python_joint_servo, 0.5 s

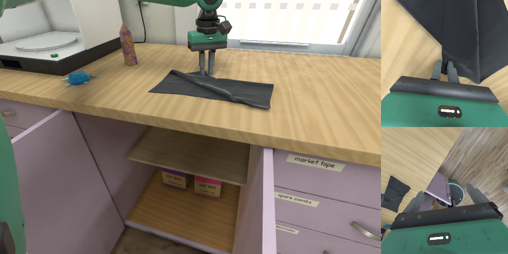R joints 109 13 -86 70 -75 104 -120, 642 -17 1156, 0 0 -100, 0 -100 0, 110. L joints 99 74 -107 97 92 -81 -80, 549 503 893, 0 -1 -100, -97 23 0, 16. Torso joints 584. Camera 219 -20 1133, 36 71 -61, 88 -47 -2
right.servo_j([1.901, 0.224, -1.499, 1.230, -1.311, 1.810, -2.091])
right.gripper.move(0.110)
left.servo_j([1.725, 1.286, -1.864, 1.698, 1.598, -1.414, -1.396])
left.gripper.move(0.016)
torso.move(0.584)

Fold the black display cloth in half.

right.servo_j([1.901, 0.222, -1.499, 1.228, -1.311, 1.810, -2.092])
left.servo_j([1.722, 1.308, -1.863, 1.720, 1.592, -1.414, -1.395])
left.gripper.move(0.002)
